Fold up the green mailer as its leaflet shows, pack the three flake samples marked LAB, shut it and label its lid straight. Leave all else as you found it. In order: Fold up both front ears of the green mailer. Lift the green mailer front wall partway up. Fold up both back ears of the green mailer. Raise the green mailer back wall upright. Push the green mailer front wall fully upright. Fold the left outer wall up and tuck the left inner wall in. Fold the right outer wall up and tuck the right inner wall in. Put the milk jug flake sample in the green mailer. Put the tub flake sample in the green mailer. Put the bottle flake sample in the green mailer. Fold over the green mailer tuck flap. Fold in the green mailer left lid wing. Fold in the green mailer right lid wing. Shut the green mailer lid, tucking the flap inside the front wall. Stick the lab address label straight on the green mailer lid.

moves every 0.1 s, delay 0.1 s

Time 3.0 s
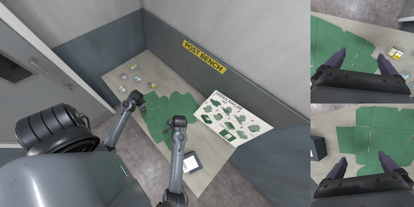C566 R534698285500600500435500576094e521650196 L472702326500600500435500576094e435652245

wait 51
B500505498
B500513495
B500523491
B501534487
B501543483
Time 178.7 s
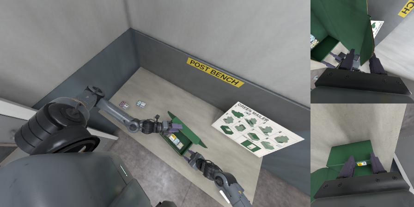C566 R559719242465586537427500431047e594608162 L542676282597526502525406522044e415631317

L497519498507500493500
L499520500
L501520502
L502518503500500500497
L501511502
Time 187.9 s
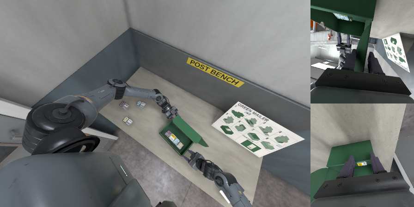C566 R559719242465586537427500432047e594608162 L549700296564531430574501568044e447626327

L490501495
L488500495500500500522
L486500497
L482501501
L480500506
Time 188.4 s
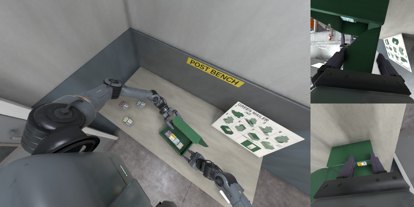C566 R559719242465586537427500432047e594608162 L544700294564531430574500568092e441626328

L483500507
L491500504
hold
hold
hold
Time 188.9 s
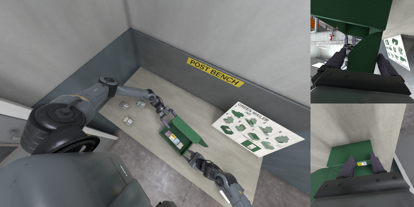C566 R559719242465586537427500432047e594608162 L537700296564531430574500568092e436624329

R502499496499500499485 L492501508
R507491493499500499482 L484501515501500500495
R514483495502500502500 L478503516503500502500
R522479498505500505500 L479505511505500505483
R529481500508500507492 L483508502508500508500
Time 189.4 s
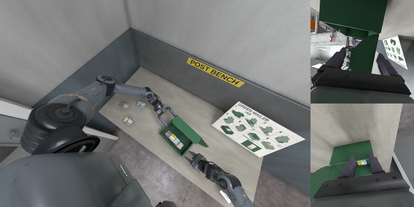C566 R562715241465586537427500432034e595605159 L531701301564533431574500568092e432622330

R532483503510500509496 L487509494511500511485e489487507
R533483504510500509500 L489510489512500512500
R534483505510500509500 L491510489513500511488
R533485506510500510500 L490511488513500512500
R532487508510500510496 L490510488513500512495
